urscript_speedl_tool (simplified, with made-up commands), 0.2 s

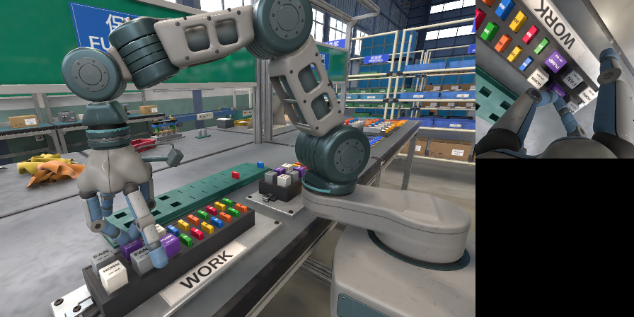R -202 234 349, 0 100 0, -68 -1 -73, 0, tips 0 -4 156, 108 0 150, 0 8 157, -109 0 150. Base. Camera 326, -1 29 96, 100 4 0

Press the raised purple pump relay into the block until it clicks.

speedl(in_tool([-0.001, 0.001, -0.071, 0.00, 0.00, 0.00]), a=5)
rq_move(255)
set_thumb([0.000, 0.000, 0.000])
set_index([-0.017, 0.000, 0.011])
set_middle([0.000, 0.000, 0.000])
set_ring([0.009, 0.000, 0.006])
set_base([0.000, 0.000, 0.00])
